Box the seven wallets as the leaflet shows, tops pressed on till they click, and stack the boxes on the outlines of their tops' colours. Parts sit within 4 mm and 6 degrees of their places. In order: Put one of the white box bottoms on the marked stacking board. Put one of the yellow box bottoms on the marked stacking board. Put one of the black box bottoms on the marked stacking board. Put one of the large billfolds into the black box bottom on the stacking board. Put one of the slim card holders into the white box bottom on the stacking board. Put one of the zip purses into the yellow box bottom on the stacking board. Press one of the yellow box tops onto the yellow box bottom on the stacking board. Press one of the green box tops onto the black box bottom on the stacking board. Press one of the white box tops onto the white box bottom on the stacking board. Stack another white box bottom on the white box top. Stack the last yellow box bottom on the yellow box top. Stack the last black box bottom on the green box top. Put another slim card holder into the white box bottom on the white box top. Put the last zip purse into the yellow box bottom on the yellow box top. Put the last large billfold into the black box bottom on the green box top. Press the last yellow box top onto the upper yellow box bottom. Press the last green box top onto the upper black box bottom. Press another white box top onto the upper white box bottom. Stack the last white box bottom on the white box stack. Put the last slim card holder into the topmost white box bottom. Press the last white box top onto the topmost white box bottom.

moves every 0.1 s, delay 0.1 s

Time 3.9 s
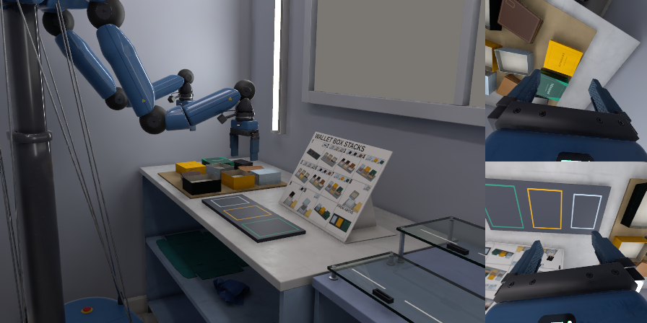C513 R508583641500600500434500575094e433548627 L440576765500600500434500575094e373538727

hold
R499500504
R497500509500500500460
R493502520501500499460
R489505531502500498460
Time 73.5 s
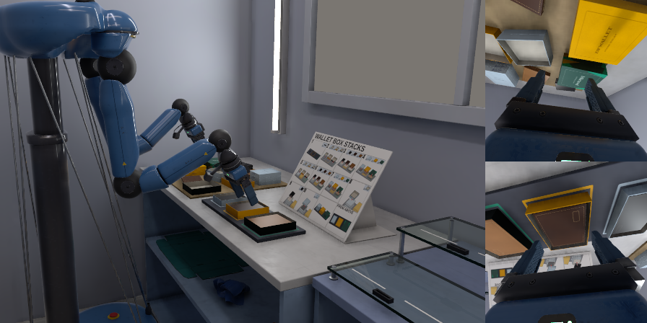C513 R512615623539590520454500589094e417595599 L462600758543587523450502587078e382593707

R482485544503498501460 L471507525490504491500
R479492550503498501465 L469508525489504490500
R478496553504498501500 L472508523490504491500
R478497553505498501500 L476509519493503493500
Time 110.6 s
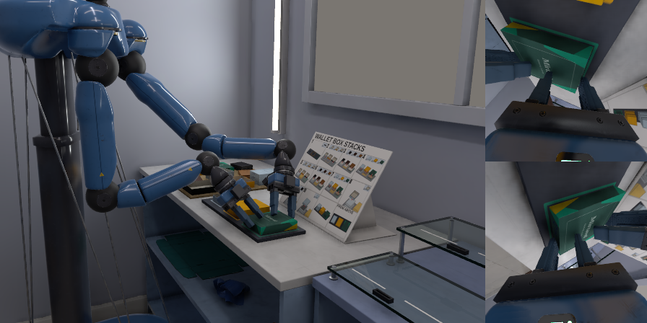C513 R519620580566573482567455559034e407596564 L539619591495580440589531533052e467566651

hold
hold
hold
R501498500 L498501499
R498497499 L500500500
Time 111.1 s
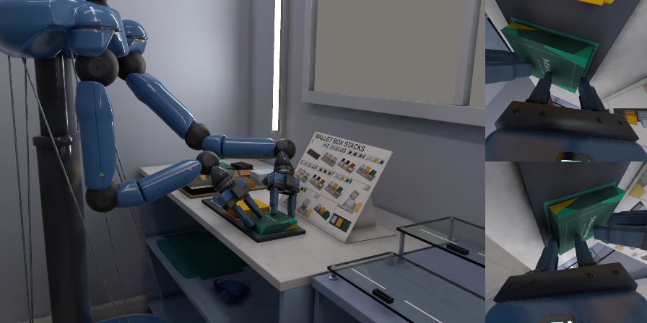C513 R519620580566573482567455559034e407595564 L539619591495580440589531533052e467566651

R497497499 L502498501
R496496498 L504496501
R496492498 L502492501
R498487498 L500486502
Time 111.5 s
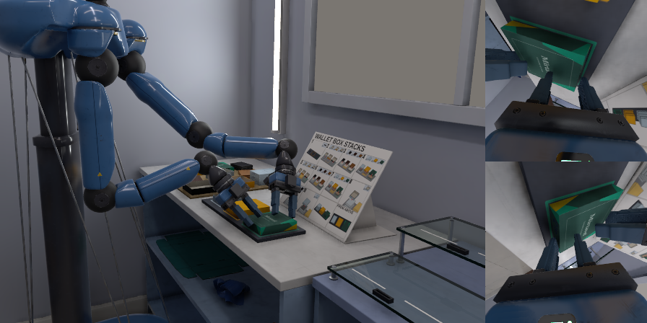C513 R518618579567572482566454559033e406595564 L540619591493579440589532533051e468564651

R500477493500498501500 L498477507501499500500
R501471486499495503500 L495471515501497500540
R501475476497491506500 L491476530501493499540
R501483469496488508500 L488487544502489499540
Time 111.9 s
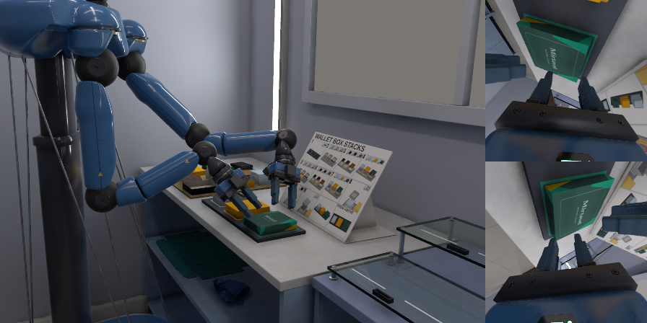C513 R518610576566574484565455562033e408595564 L539609594495580440588532535051e466567653

R500490469495486508500 L488495550503485499540
R500494472494485508500 L490498551504484499531
R500495473493485508500 L492500550504483500500
R501495473493486508500 L495500548504482500500
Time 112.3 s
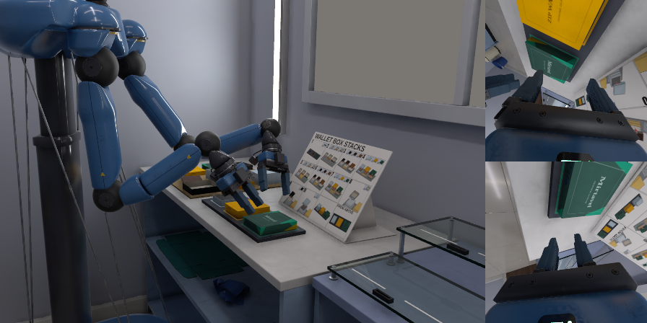C513 R518604563559580492555468577033e413595565 L534605614509583444580528554092e454579662

R501496473492486507500 L497501547505482500500
R501496473491486507500 L499501546505483500500
R500496472491486506500 L500500544504483500500
R501495471491486505500 L500500543504482500500
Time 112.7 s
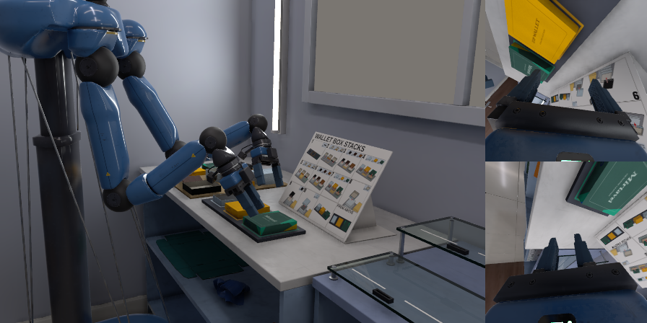C513 R519602551552585494539483591033e421595563 L532605635523586454562524575094e445585669

R501495472492487504500 L500500542505482501500
R501496474493489503500 L501500541505483501500
R500497478494493502500 L502499541505483501500
R501497483496495501500 L502499542504482501500
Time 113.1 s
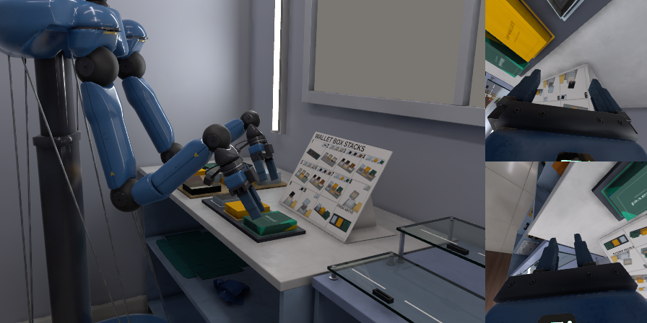C513 R520601539548587494521496598033e427593560 L532605654532589467540519590094e440587672

R501499490 L502500542504482502500
R500500496 L502500543505483502500
L502499543505483502500
L501499544504482502500
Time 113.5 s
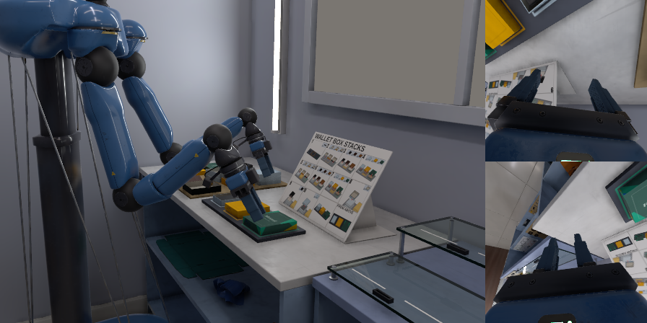C513 R520600534548588493516499599033e429593558 L532605672537591482514513598094e439588676

L502499545504482502500
L502499546504483503500
L501499549504483503500
L501499552504483503500
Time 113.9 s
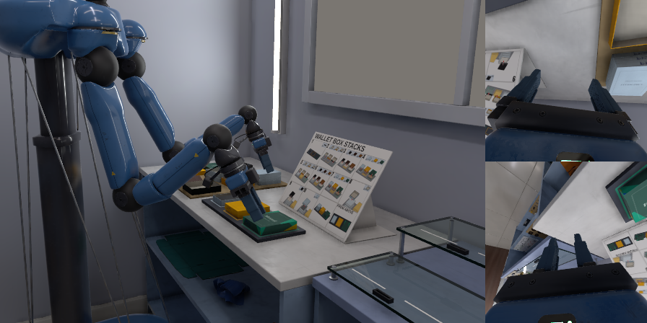C513 R520600534548588493516499599033e429593558 L532605692536593497487508599094e441587680

L500499553503484503500
L499500552503485503500
L498503546503487503500
L498506538502491502500
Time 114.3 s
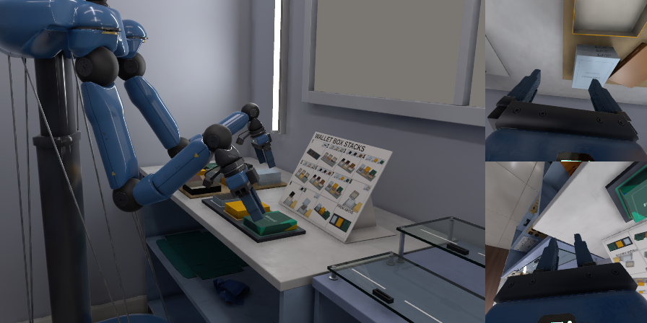C513 R520600534548588493516499599033e429593558 L532605715531595510463503593094e445584686

L498509527501495501500
L499510516501497500500
L499507506501498500500
L499503501
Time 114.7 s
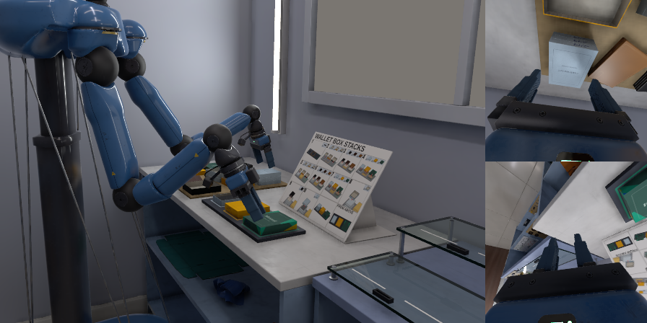C513 R520600534548588493516499599033e429593558 L531609728528595514454500589094e446582691

hold
hold
hold
L500504500
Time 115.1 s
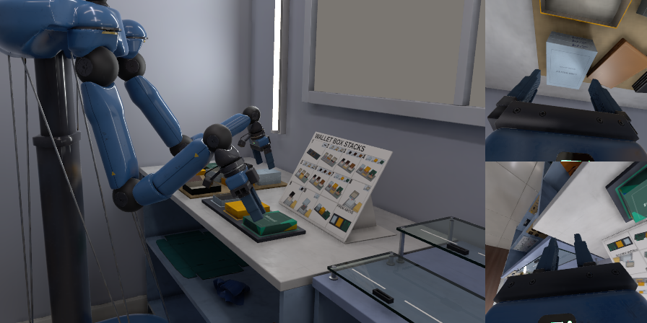C513 R520600534548588493516499599033e429593558 L531609728527595515454500589094e446582690

L500509499
L500514499
L500515500
L500512500
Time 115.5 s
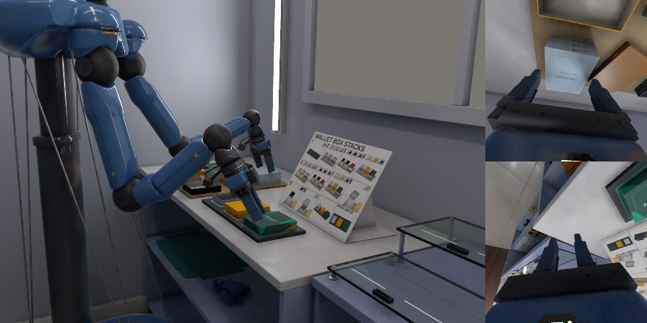C513 R520600534548588493516499599033e429593558 L531614728527595515454500589094e445583690

L500508500
hold
hold
L500500500500500500483
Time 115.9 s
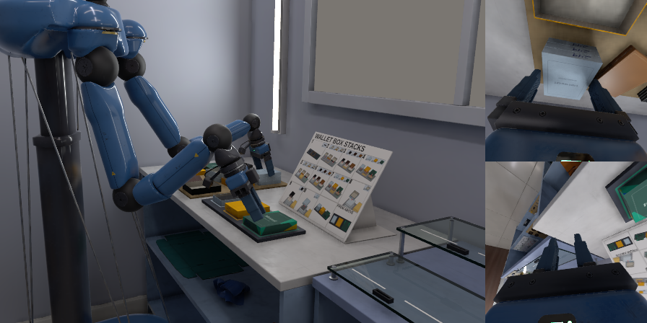C513 R520600534548588493516499599033e429593558 L531617728527595515454500589094e444584689

hold
hold
hold
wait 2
L500498500
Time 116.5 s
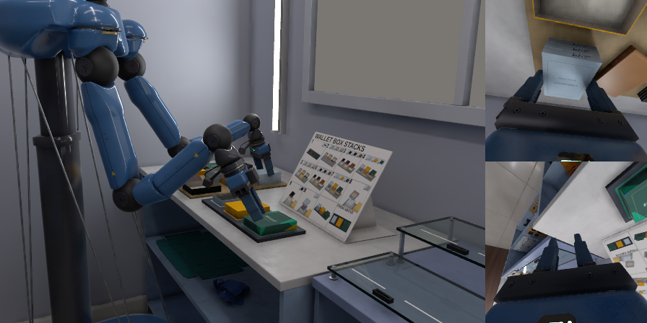C513 R520600534548588493516499599033e429593558 L531617728527595515454500589082e444584689

L500494500
L499489500
L499486500
L500486500
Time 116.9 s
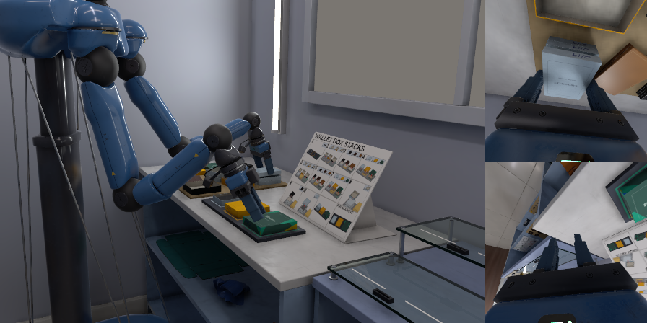C513 R520600534548588493516499599033e429593558 L531615728527595515454500589082e444583690

L500491500
hold
hold
hold
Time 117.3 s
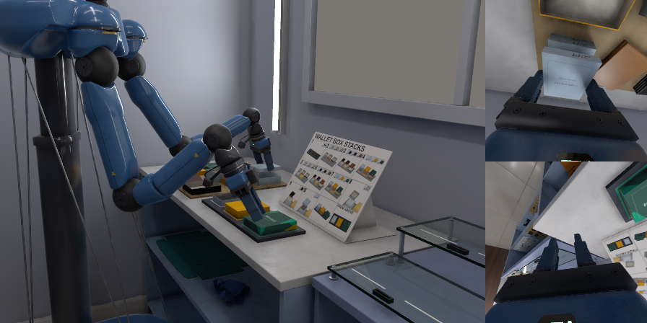C513 R520600534548588493516499599033e429593558 L531611728527595515454500589082e445583690

L500496500
L500493500
L500491500
L500492500
L500495500
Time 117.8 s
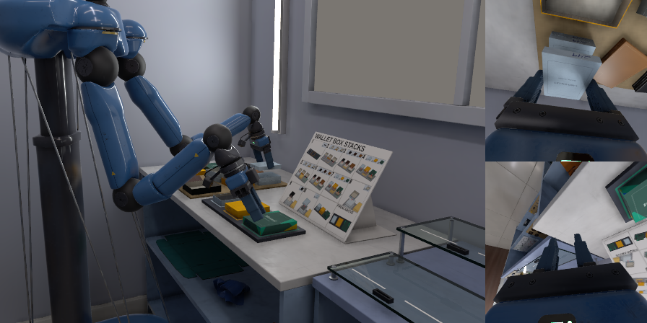C513 R520600534548588493516499599033e429593558 L531609728527595515454500589082e446582690

L500498500
hold
hold
B499502500
B497507500
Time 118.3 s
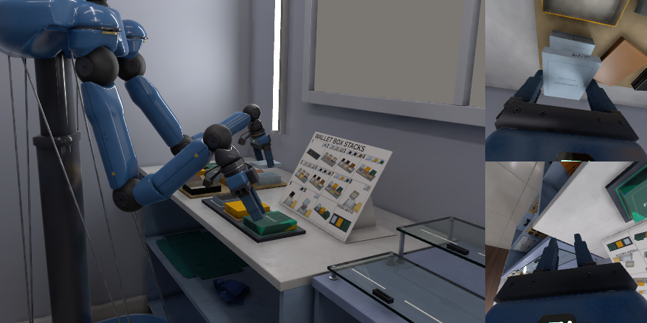C513 R520600534548588493516499599033e429593558 L531607728527595515454500589082e447582691

B494514500
R499498502499500500500 B490521500
B487529500
B485535500
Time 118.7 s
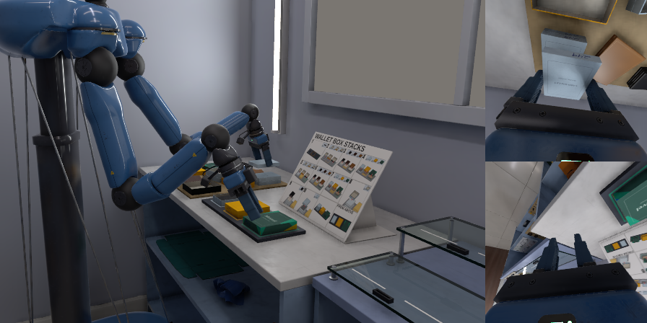C513 R518601539547588493516499599033e426593564 L528607733527595515454499589082e444582696

B483539500
B481543500
B479546500
B479548500
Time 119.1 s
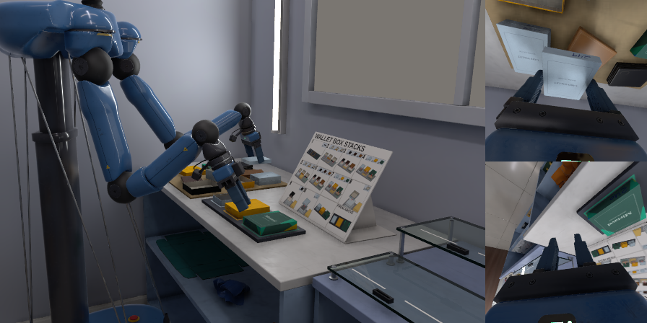C513 R509600556548588492516500599033e418593580 L520607750527595515454500589082e435582713

B478548500
B479548500
B480545500
B482542500
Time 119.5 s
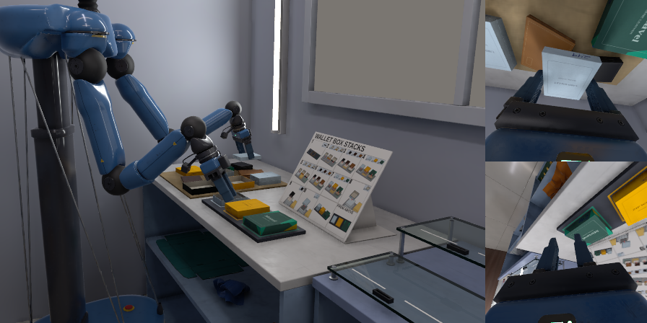C513 R498600577548588492516500599033e407593601 L509607770527595515454500589082e425582733

B483537500
B485532500
B488526500
B491520500
